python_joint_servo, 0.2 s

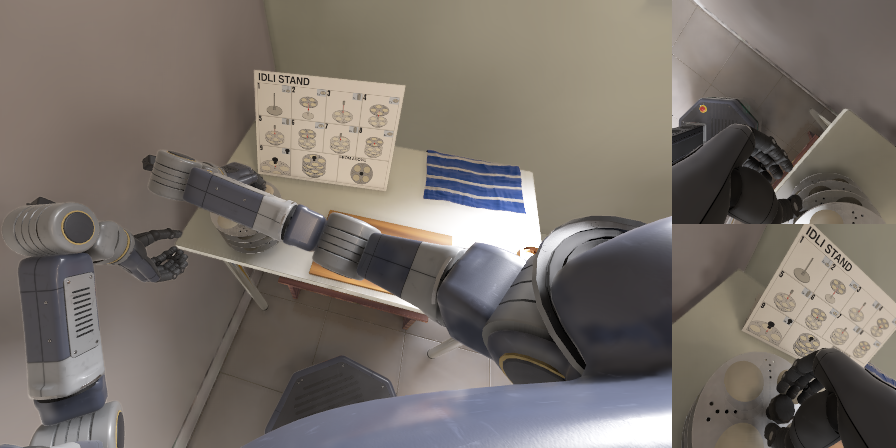R joints -28 55 -31 48 -12 -98 86, 576 60 152, 0 -1 -100, 75 -66 1, 36, tips 15 22 124, 21 72 125, 4 72 125, -12 73 121, -28 75 109. L joints 49 30 -50 107 34 -109 149, 476 208 181, 56 -56 -61, 38 -48 79, 27, tips 15 -26 125, 21 -68 125, 4 -67 125, -12 -68 122, -28 -70 109. Torso joints 643. Base. Camera 100 -20 709, 50 -17 -85, -32 -95 0
right.servo_j([-0.482, 0.968, -0.540, 0.836, -0.218, -1.703, 1.508])
right.gripper.move(0.036)
right.move_thumb(0.015, 0.022, 0.124)
right.move_index(0.021, 0.072, 0.125)
right.move_middle(0.004, 0.072, 0.125)
right.move_ring(-0.012, 0.073, 0.121)
right.move_little(-0.028, 0.075, 0.109)
left.servo_j([0.847, 0.524, -0.881, 1.865, 0.588, -1.907, 2.596])
left.gripper.move(0.027)
left.move_thumb(0.015, -0.026, 0.125)
left.move_index(0.021, -0.068, 0.125)
left.move_middle(0.004, -0.067, 0.125)
left.move_ring(-0.012, -0.068, 0.122)
left.move_little(-0.028, -0.070, 0.109)
torso.move(0.643)
base.move(0.000, 0.000, 0.000)

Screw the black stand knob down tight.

right.servo_j([-0.331, 0.852, -0.630, 1.090, -0.126, -1.554, 1.144])
right.move_middle(0.004, 0.073, 0.125)
left.gripper.move(0.026)
left.move_index(0.021, -0.067, 0.125)
left.move_ring(-0.012, -0.067, 0.121)
left.move_little(-0.028, -0.069, 0.109)
